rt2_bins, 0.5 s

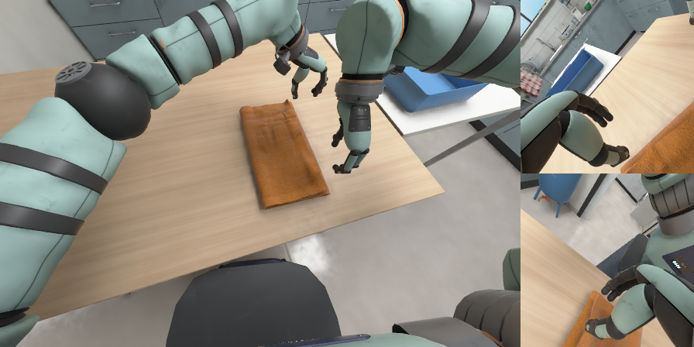R 407 -197 92, 11 0 -99, -99 1 -11, 39, tips 13 14 104, 18 65 105, 3 65 105. L 598 -170 85, 1 -3 -100, -14 99 -3, 40, tips 13 -13 104, 18 -65 105, 4 -66 105. Base. Head -6 46. Camera 229 -9 392, 44 -7 -90, -9 -100 3

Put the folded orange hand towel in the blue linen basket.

0 128 134 125 128 132 60 131 128 128 128 128 128 128 128 128 128 125 134 126 137 130 128 128 128 128 128 128 128 128 128 128 128 128 128 128 128 128
